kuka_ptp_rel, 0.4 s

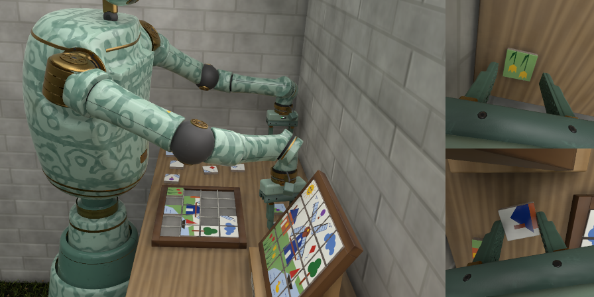R joints 81 17 -94 68 102 -94 148, 563 -125 841, 5 -10 -99, -92 -40 -1, 47. L joints 50 45 -35 62 89 -109 -40, 531 465 827, 0 0 -100, -97 -23 0, 60. Torso joints 330. Base. Camera 547 -1178 1504, -13 91 -40, 99 16 5

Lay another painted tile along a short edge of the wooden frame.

R: PTP_REL {A1 0.16, A2 9.00, A3 -0.52, A4 21.83, A5 -3.53, A6 -1.13, A7 -17.45}
R: GRIP(42.3)
